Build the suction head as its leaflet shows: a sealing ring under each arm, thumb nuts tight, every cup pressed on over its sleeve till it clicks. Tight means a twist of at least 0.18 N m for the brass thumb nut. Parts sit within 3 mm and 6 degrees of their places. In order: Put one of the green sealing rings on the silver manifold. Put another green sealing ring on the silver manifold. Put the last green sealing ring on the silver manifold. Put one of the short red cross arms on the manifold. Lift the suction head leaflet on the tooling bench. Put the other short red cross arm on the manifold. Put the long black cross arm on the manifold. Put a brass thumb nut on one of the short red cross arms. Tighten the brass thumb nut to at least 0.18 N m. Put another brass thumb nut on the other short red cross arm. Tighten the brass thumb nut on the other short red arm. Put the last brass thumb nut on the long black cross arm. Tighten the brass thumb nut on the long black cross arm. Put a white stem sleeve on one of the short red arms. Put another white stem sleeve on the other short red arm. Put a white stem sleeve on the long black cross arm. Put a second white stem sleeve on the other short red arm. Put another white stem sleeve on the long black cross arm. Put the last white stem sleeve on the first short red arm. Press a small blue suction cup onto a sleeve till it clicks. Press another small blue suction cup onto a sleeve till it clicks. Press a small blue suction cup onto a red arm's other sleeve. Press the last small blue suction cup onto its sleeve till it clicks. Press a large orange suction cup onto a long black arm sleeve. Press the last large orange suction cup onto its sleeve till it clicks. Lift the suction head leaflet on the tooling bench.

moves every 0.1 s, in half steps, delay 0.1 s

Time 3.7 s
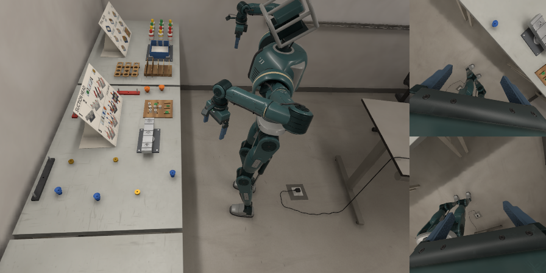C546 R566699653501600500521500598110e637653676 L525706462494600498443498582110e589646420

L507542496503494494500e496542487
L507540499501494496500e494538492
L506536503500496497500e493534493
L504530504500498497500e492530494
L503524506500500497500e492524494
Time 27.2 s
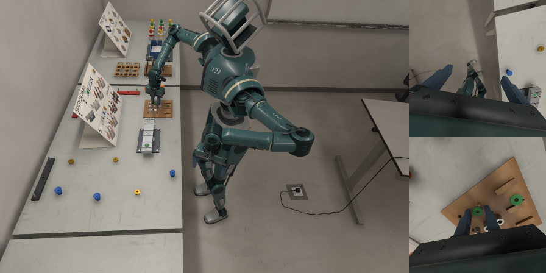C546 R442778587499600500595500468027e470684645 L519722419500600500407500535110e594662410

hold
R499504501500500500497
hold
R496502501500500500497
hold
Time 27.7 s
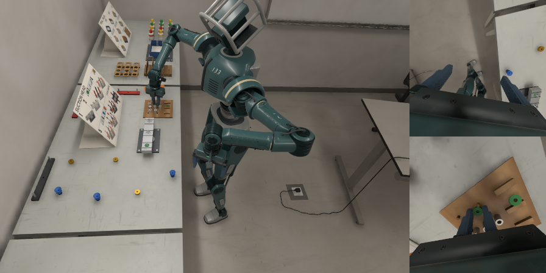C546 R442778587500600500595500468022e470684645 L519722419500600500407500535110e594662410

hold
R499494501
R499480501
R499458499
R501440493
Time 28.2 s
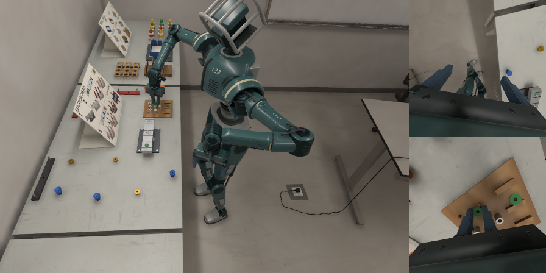C546 R442776587500600500595500468021e470683646 L519722419500600500407500535110e594662410

R500424472500496500500
R502420445500490500500
R502432414500484500500
R502452394500482500500e429506435
R499470383500482500500e420508416
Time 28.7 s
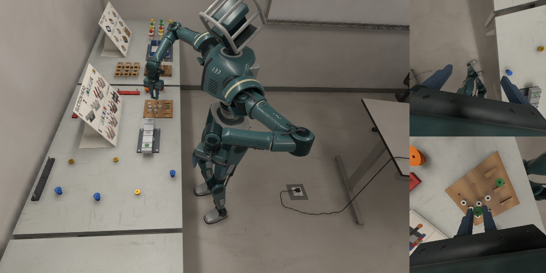C546 R442758576500600499597500475021e467680643 L519722419500600500407500535110e594662410

R499480380500480500500e422510405
R500488378500480500500e430512395
R500494378500480500500
R500498378500480500500
R500498378500482500500
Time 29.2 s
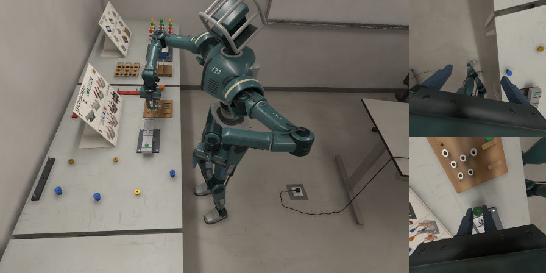C546 R442753543500600500600500493021e447683617 L519722419500600500407500535110e594662410

R500498384500484500500
R500500395499486501500
R500502415499490501500
R500506435
R499508459
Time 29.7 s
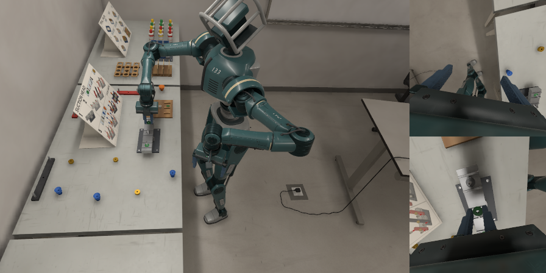C546 R442753514500600500600500507021e441686589 L519722419500600500407500535110e594662410

R499508476
R499506490
hold
hold
hold
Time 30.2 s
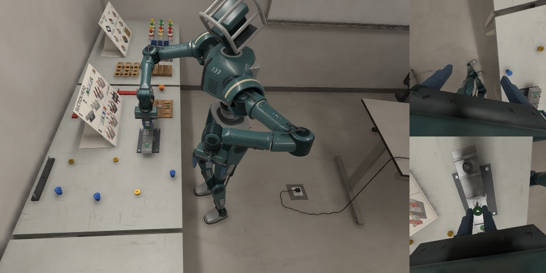C546 R442754508499600500600501507021e441687583 L519722419500600500407500535110e594662410

R499502501
R499504501
R499508501
R499510501
R499510501
R500510500
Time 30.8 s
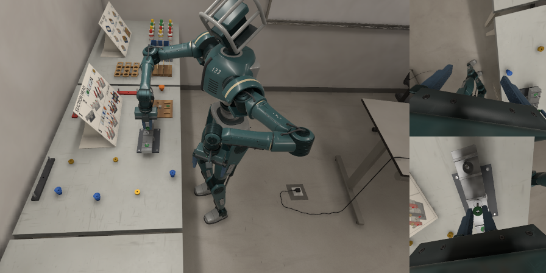C546 R442756508499600500600501507021e441688583 L519722419500600500407500535110e594662410

R500510500
R499510499
R499510499
R500510500
R500510500
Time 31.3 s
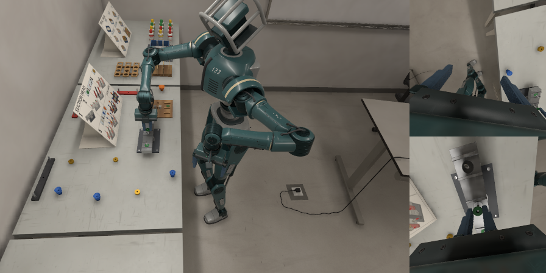C546 R441758508499600500600501507021e441689583 L519722419500600500407500535110e594662410

R500510500
R500510500
R500510500
R500512500
R500512500
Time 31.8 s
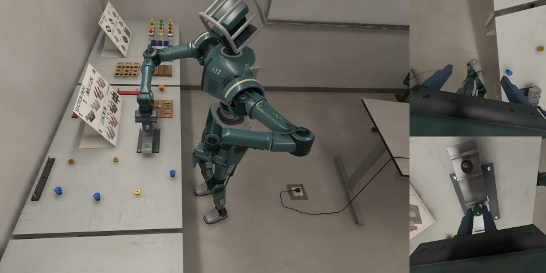C546 R441761508499600500600501507021e442691582 L519722419500600500407500535110e594662410

R500510500
R500508500
R500506500
hold
hold
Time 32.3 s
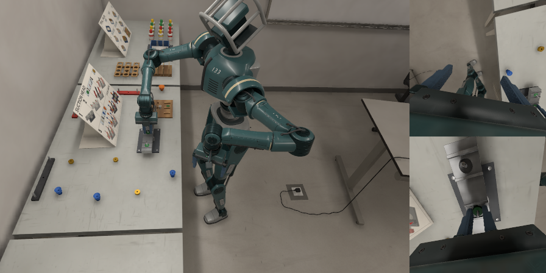C546 R441764508499600500600501507021e442692582 L519722419500600500407500535110e594662410

hold
R500500500499500499509
hold
R500500500500500500500
hold
R500494500
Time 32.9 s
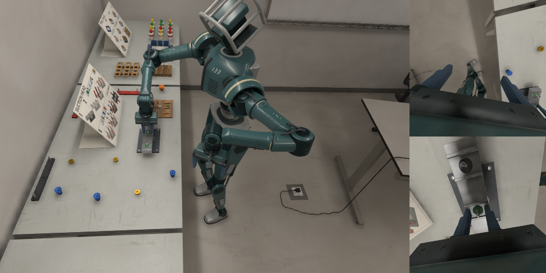C546 R441764508500600499600500507030e442692582 L519722419500600500407500535110e594662410

R500486500
R501470504
R504452513
R510450535497500500500
R515460567493498499500
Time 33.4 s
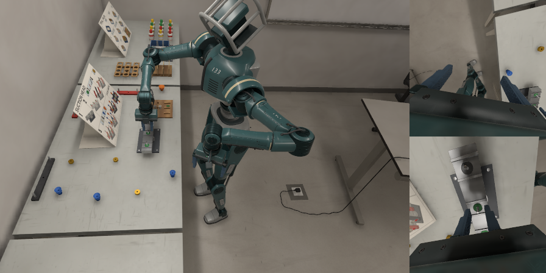C546 R442757509499600499600501507030e441689584 L519722419500600500407500535110e594662410

R521478592487498499500e511482616
R527498606484500499500
R528512613482500499500
R529520615480498497500
R528524613480498497500
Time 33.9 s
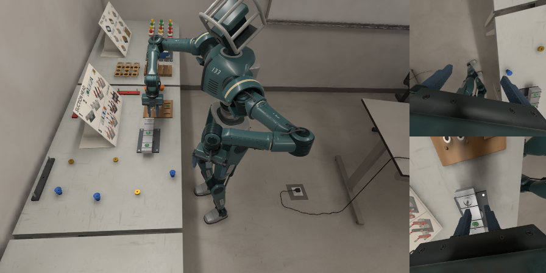C546 R448753533500599487600501507030e447686615 L519722419500600500407500535110e594663410

R528526613483498497500
R528526613483498497500
R528524613482500499500
R528522610483500497500
R527522603486500497500
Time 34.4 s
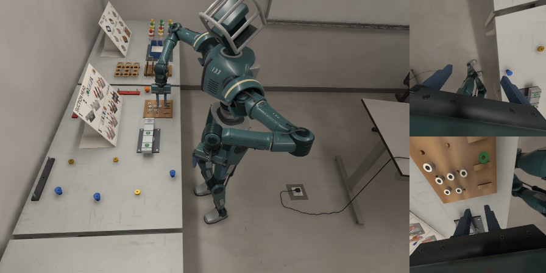C546 R455759561503596471600500509030e474681648 L519722419500600500407500535110e594663410

R521522589490498499500
R515520572494498500500
R511518551497500500500
R508516531
R501512516
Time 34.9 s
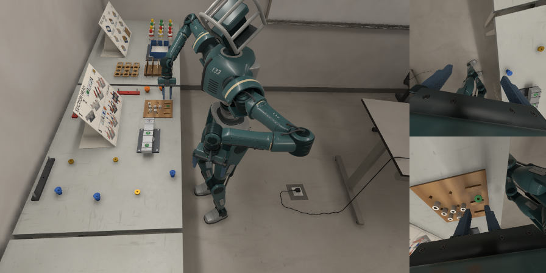C546 R461764586504592461600500509030e494672659 L519722419500600500406500535110e594663410

R500506506
hold
hold
R503512494
R503524489
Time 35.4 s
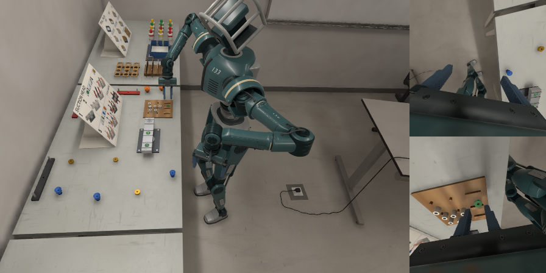C546 R461766588504592461600500509030e494671659 L519722419500600500407500535110e594663410

R501532484
R500536483
R501534484
R503526489
R501516493
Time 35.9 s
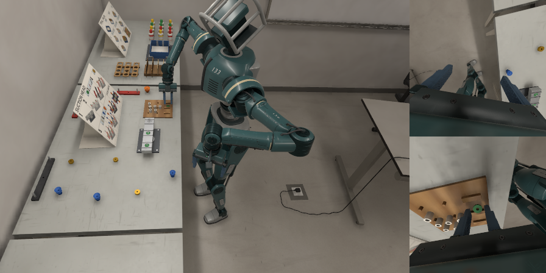C546 R462774584504592462600500509030e488676656 L519722419500600500407500535110e594663410

R499510496500500500497
R499506499500500500496
hold
R500504500500500500497
hold
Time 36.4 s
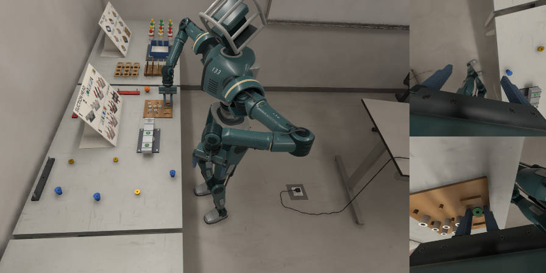C546 R462777583504592461600500509026e486677656 L519722419500600500407500535110e594663410

R497502500500500500497
hold
R496502499499500501497
hold
hold
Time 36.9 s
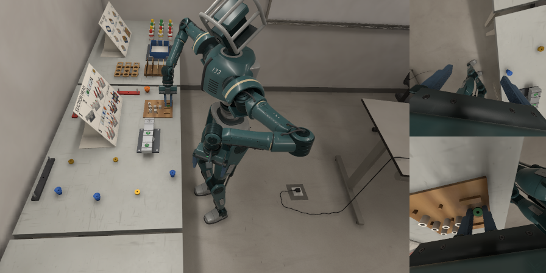C546 R462777583504592461600499509021e486677656 L519722419500600500407500535110e594663410

R499492499
R499478499
R499456496503500500500
R497436489506500500500
R487424465511500500500
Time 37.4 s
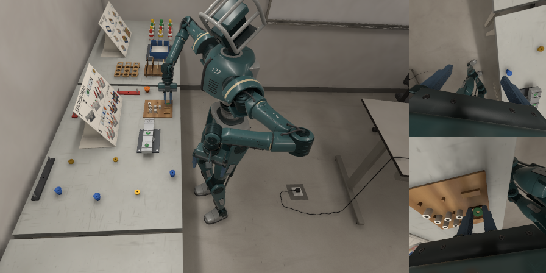C546 R462770582504593462600499509021e488676657 L519722419500600500407500535110e594663410

R476422439518500501500
R462438414524502501500e401530449
R455460398525502503500
R452478390525502503500
R455488390527502501497
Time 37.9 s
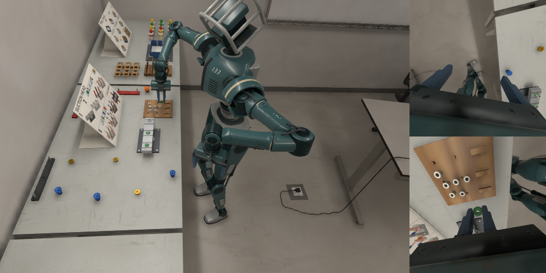C546 R453754562502598480600500508020e471680647 L519722419500600500407500535110e594662410

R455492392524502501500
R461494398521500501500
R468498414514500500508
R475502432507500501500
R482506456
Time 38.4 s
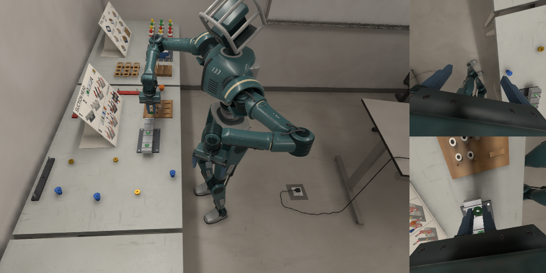C546 R442753536501600499600499507020e446686612 L519722419500600500407500535110e594662410

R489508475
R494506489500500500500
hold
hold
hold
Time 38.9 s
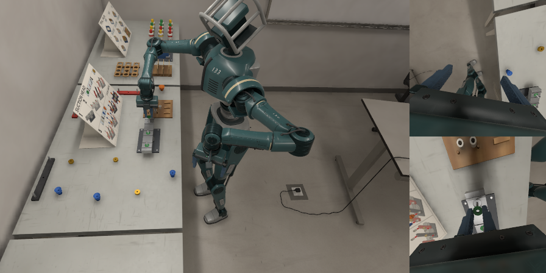C546 R440754531501600500600499507020e444687605 L519722419500600500407500536110e594662410

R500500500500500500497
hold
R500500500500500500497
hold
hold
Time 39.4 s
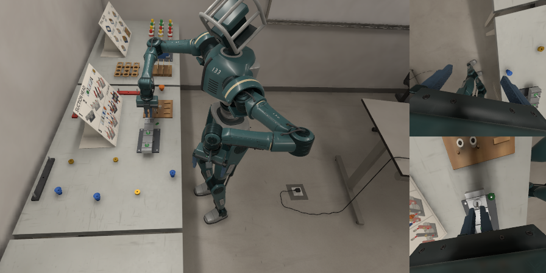C546 R440754531501600500600499507012e444687605 L519722419500600500407500535110e594662410

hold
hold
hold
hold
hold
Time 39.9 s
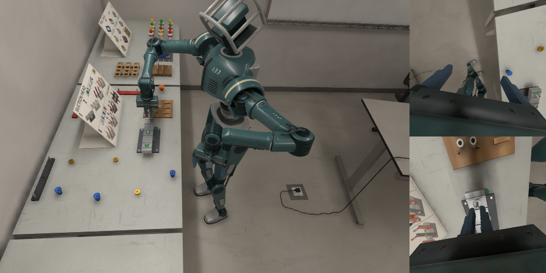C546 R440754531501600500600499507012e444687605 L519722419500600500407500535110e594662410

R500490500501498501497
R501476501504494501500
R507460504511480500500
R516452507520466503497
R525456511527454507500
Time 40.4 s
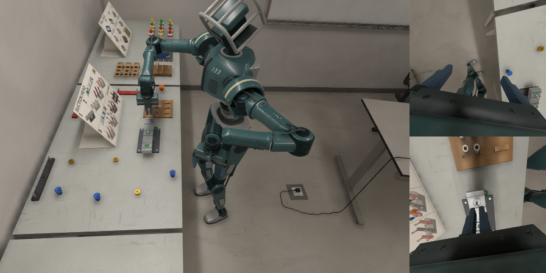C546 R441748531499600506599500517004e443684604 L519722419500600500407500535110e594662410

R537468517534446511500
R541490518535440516500
R541512516534436520500
R530534510531436526500e493480431
R517548506528436528500e496482425
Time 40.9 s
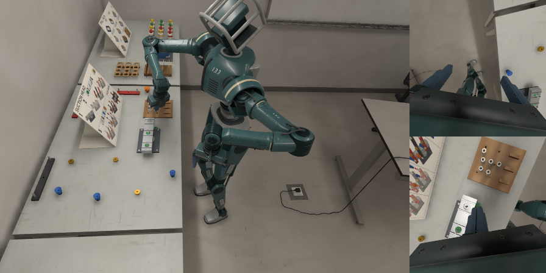C546 R451745535475593528576500566000e440678591 L519722419500600500407500535110e594662410

R506554503525438531500e500500429
R500556500521438533500e507518431
R497554497514440534500
R497552494510444533500
R497552492507454527500
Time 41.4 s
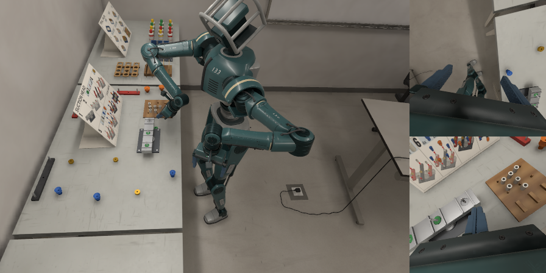C546 R452759536435573518527500596000e441679572 L519722419500600500407500535110e594662410

R499552493503466520500
R499542496501480510500
R499528499
R500514500
R500504500499500501500
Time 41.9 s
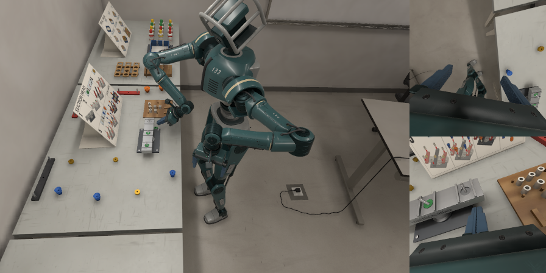C546 R451770534424564504505500600000e443686564 L519722419500600500407500535110e594662410

hold
hold
R492506500
R482514501501502499500
R477518503
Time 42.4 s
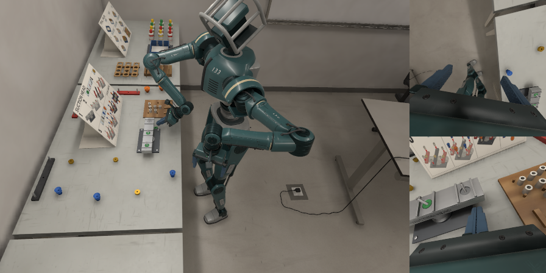C546 R450771534423564504505500600000e444687564 L519722419500600500407500535110e594662410

R477518503
R479518501
R479516501
R482516501
R483514500
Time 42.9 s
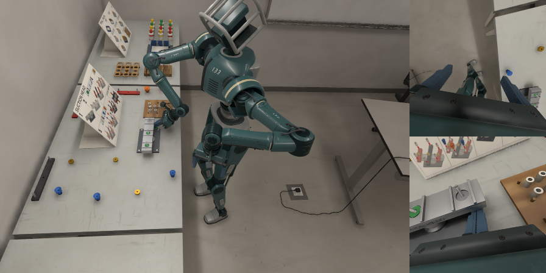C546 R444776535423564505506500600000e443687566 L519722419500600500407500535110e594662410

R489510500
R494506500
hold
hold
hold
R504500501
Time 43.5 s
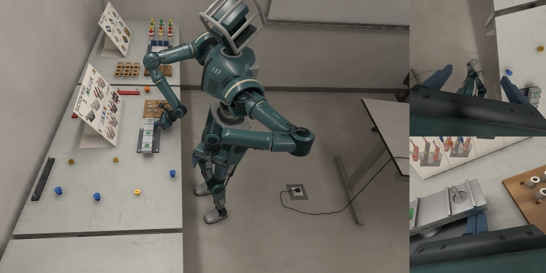C546 R442778535424564505506500600000e443688566 L519722419500600500407500535110e594662410

R510500501
R517500503500500497500
R520500503499500490500
R521502504499500482500
R523502506499500479500
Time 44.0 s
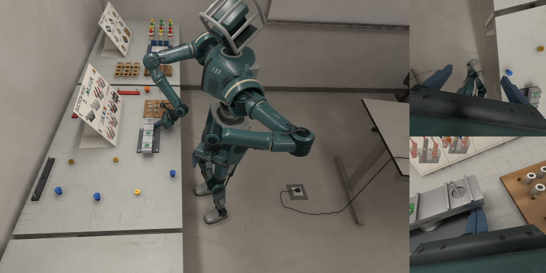C546 R445778535426567504506500600000e443688567 L519722419500600500407500535110e594662410

R524502507499500476500
R525502506497500475500
R524502504499500476500
R524502504500500477500
R524504504499500479500e496500535
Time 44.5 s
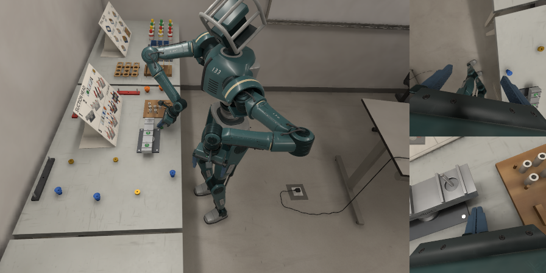C546 R452778537443582503506500600000e441683573 L519722419500600500407500535110e594662410

R520504506499500482500e496504541
R516502504499500484500e499508535
R510500501500500489500
R507500501500500492500
R503500500
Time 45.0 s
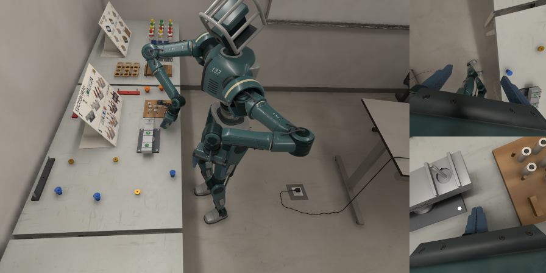C546 R456778538456590503506500600000e440684581 L519722419500600500407500535110e594663410

hold
hold
R500490500
R500480500499500499500
R501474499499496490500e499484530
